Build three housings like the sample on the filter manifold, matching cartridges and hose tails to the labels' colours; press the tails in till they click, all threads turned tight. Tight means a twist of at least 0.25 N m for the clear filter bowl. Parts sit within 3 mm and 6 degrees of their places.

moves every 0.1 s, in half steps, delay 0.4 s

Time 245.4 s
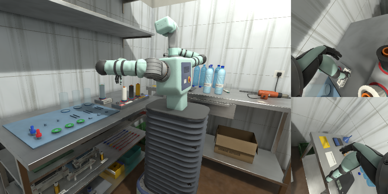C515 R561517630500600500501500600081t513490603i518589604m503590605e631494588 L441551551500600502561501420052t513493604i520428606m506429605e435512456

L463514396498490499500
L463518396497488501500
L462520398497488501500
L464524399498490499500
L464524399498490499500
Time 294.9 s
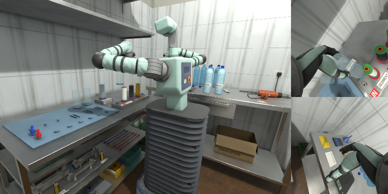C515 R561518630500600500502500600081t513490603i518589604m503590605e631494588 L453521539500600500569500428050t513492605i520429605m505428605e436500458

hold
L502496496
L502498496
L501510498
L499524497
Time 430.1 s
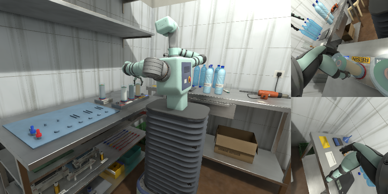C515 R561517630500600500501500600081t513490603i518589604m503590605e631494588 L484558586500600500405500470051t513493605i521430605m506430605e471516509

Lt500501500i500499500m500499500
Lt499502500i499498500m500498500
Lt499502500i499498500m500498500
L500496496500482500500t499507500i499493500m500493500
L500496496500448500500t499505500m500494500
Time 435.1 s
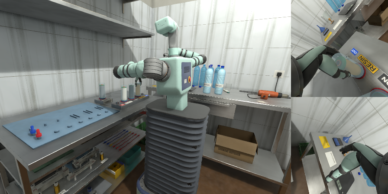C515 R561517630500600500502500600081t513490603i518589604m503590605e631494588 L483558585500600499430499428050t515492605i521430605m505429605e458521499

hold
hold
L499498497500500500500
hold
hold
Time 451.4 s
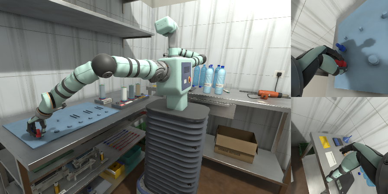C515 R561517630500600500501500600081t513490603i518589604m503590605e631494588 L376588398500600500600500497017t513476604i520448605m505447605e461505387

hold
hold
hold
L502496501
L502494501
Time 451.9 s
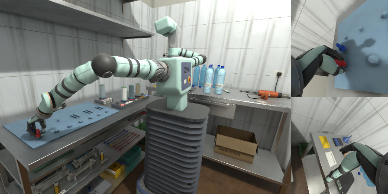C515 R561517630500600500501500600081t513490603i518589604m503590605e631494588 L376588398500600500600500497016t512476604i520448605m506447605e461505387

hold
L502496501
hold
L502496501
L503480499
L504464500
L506460507
L507462514500502500500
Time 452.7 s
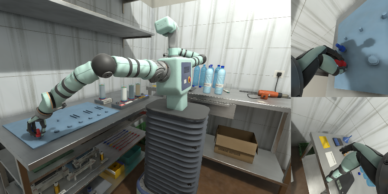C515 R561517630500600500501500600081t513490603i518589604m503590605e631494588 L376588398500600500600500497016t512476604i520448605m506447605e461505387

L517470536500506500500
L528478560500510500500t502485495
L538484582500514500500
L543486595501516498500
L546488599501516498500
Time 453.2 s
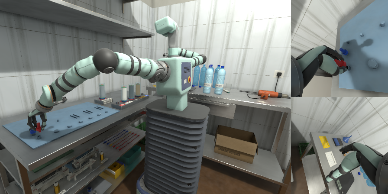C515 R561517630500600500501500600081t513490603i518589604m503590605e631494588 L378579402500600500600500495016t512476604i520448605m506447605e464499386

L548490600502516501500
L548490600502516501500
L549490598501516498500
L549490598501516498500
L550490596501516498500
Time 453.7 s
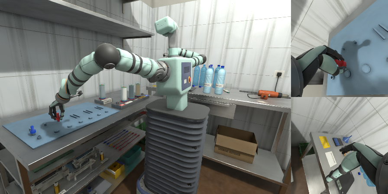C515 R561517630500600500501500600081t513490603i518589604m503590605e631494588 L389576427500600500598500481016t513476604i520448605m506447605e465496386

L550490596500516500500
L551490597502516501500
L553492593503514499500
L556492592501514498500
L557492593500514500500e462532538
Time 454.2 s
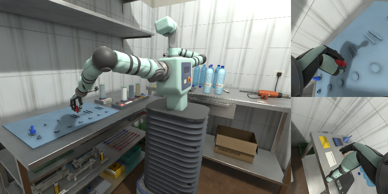C515 R561517630500600500501500600081t513490603i518589604m503590605e631494588 L402574454500600499594500466016t513476604i520448605m506447605e460500389

L557494593500516500500e459534550
L558494591501516498500e460536552
L559494589503514499500
L559494589502514501500
L563494591500516500500
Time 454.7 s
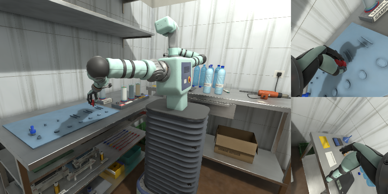C515 R561517630500600500501500600081t513490603i518589604m503590605e631493588 L417573480500600499589500454016t513476604i520448605m506447605e450509398

L564494587501516498500
L563494585501516498500
L560498581502514501500
L556502572502512501500
L539510550500510500500
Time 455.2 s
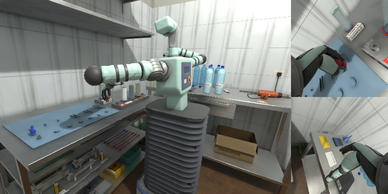C515 R561517630500600500501500600081t513490603i518589604m503590605e631494588 L433572505500600500581500441016t513476604i520448605m506447605e440520418

L523518528500506500500
L510512511
hold
hold
hold
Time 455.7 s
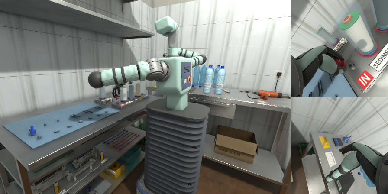C515 R561518630500600500501500600081t513490603i518589604m503590605e631494588 L445574522500600499575500434016t513476604i520448605m506447605e437527436

hold
hold
hold
L500498496
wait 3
L501508498
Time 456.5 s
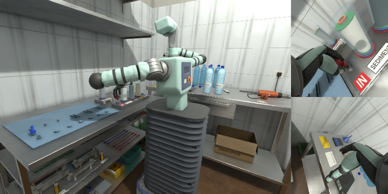C515 R561517630500600500501500600081t513490603i518589604m503590605e631494588 L445575523500600500575500433016t513476604i520448605m506447605e437528436

L501516498
L502514496
L502510496
L501506498
hold
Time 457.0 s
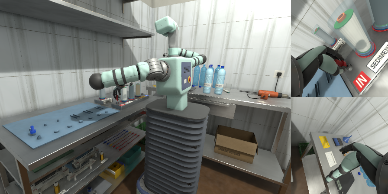C515 R561517630500600500501500600081t513490603i518589604m503590605e631494588 L445577523500600500575500433016t513476604i520448605m506447605e437529436

hold
hold
L502504496
L502512496
L501508498
hold
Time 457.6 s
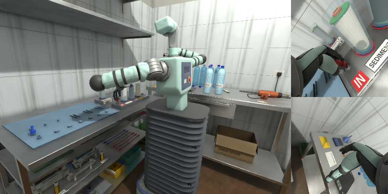C515 R561517630500600500501500600081t513490603i518589604m503590605e631494588 L445579523500600500575500433016t513476604i520448605m506447605e438530436

hold
Lt501493499i499504499m500504499
L501498498500502500500t500501500i500501500m500501500
Li500499500m500499500
L501498498500500500500t500501500i500498500m500498500
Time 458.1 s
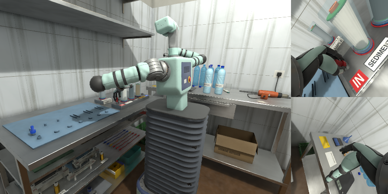C515 R561517630500600500501500600081t513490603i518589604m503590605e631494588 L445581522500600500575500433016t513476604i520448605m506447605e438532436

Lt500501500i500497500m500497500
L501494498t500502500i500497500m500497500
L501478498t500506500i500493500m500494500e496482500
L502460496t500505500e493470501
L502450496t500503500m500496500e491466500
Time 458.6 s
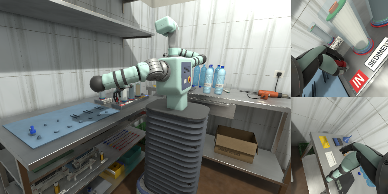C515 R561517630500600500501500600081t513490603i518589604m503590605e631494588 L445581523500600500574500433020t512478604i520446606m506445605e438532436

L501448498
L501466498
L501486498
hold
hold
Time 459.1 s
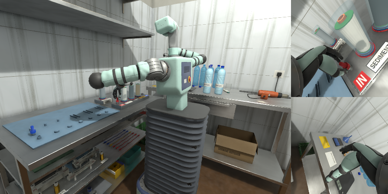C515 R561517630500600500501500600081t513490603i518589604m503590605e631494588 L445573522500600500574500433032t512483604i520439606m506439605e436524436

Lt501500500i500499500
Lt513494501i500492500m500496501
Lt534479495i502471496m500478502
Lt543461482i502452485m499457497
Lt532449467i502454479m498446485
Lt503447462i500471481m498456480
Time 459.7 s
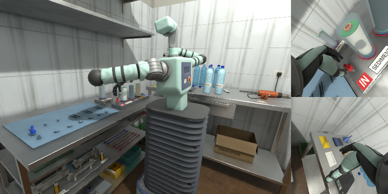C515 R561517630500600500501500600081t513490603i518589604m503590605e631494588 L445570523500600500574500433032t513483604i520438606m506438605e436523437

Lt490463472i500487488m499479487
Lt490482486i499497497m499491492
Lt494496498i497505505m499503502
Lt496512508i493531521m499532515
Lt490524511i493559523m500573504
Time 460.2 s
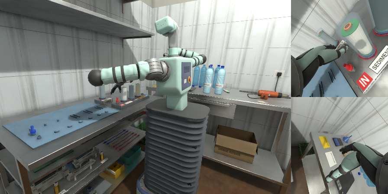C515 R561517630500600500501500600081t513490603i518589604m503590605e631494588 L445570522500600500574500433032t557425571i522384586m504378593e436524436

Lt481535507i495564514m502579474
Lt474536497i499549502m502553458
Lt481527495i500525497
hold
Lt495504496i500505499
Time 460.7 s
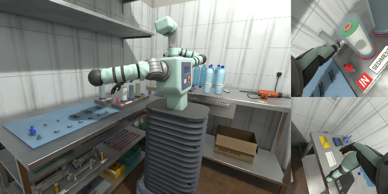C515 R561517630500600500501500600081t513490603i518589604m503590605e631494588 L445570523500600500574500433000t542429573i515422607m503429603e436524437

L500498496t497502498
L498506495t498501499
L495514491t498502499i500501500
L497516492
L500518496i500501500
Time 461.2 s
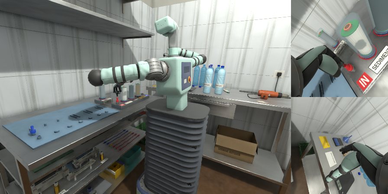C515 R561517630500600500501500600081t513490603i518589604m503590605e631494588 L445570523500600500574500433000t520461569i514458605m505463563e436524436

L502524496i500499500
L502530495
hold
Li499496502
Li499495502
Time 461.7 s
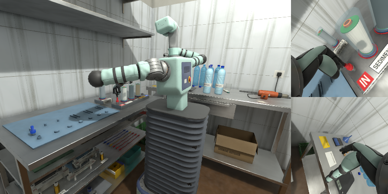C515 R561517630500600500501500600081t513490603i518589604m503590605e631494588 L445572522499600501574501433000t517463567i515463603m505463563e436525435

L504528491
Li499495502
L503518493
L503508493
L502496495i499495501
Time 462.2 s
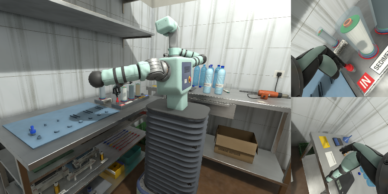C515 R561518630500600500501500600081t513490603i518589604m503590605e631493588 L444572522499600501574502433000t517463567i515463604m505463563e437526435

L501484494
L502482496
L503490497i500499500
hold
hold
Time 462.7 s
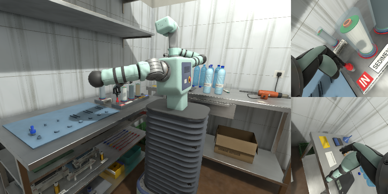C515 R561518630500600500501500600081t513490603i518589604m503590605e631494588 L445571522500600500574500433000t517463567i514459605m505463563e436524435

L501498498i500499500
Lt500499507i499492503m500500503
Lt499507524i499477504m500496518
Lt497527536i501464503m499481535
Lt496543529i505459499m499454537
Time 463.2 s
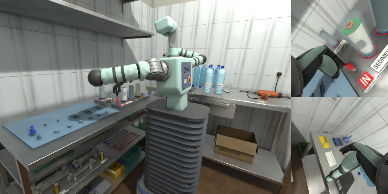C515 R561517630500600500501500600081t513490603i518589604m503590605e631494588 L445570522500600500574500433000t517463567i515461604m505463563e436523435

Lt497540514i504470498m498454524
Lt498526501i505479496m502467507
Lm502484500
hold
hold
